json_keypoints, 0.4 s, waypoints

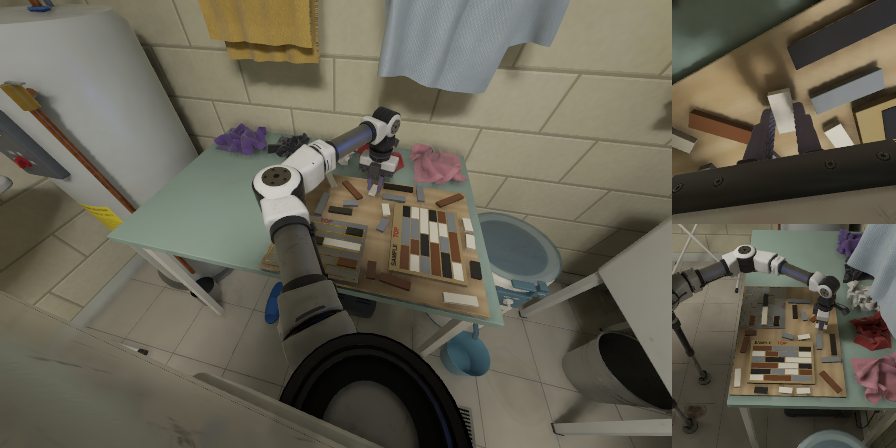R 854 86 821, 0 0 -100, -13 -99 0, 22. Base. Camera 244 24 1320, 62 20 -76, 31 -95 0
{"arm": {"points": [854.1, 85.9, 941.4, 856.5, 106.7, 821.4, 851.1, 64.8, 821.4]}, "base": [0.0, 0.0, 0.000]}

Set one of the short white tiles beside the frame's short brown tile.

{"arm": {"points": [809.2, 94.7, 966.0, 812.6, 104.4, 846.0, 805.7, 85.2, 846.0]}, "base": [-0.1, -0.1, 0.000]}
